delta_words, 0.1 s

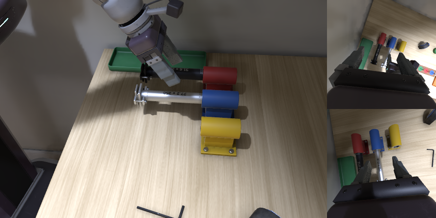R 6 431 508, 51 86 -5, -11 1 -99, 60. L 17 238 611, 47 88 3, 7 0 -100, 94. Camera 1407, -3 74 67, 100 4 0

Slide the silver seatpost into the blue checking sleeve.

R left 9 up 11 near 6 tipleft 1 L right 0
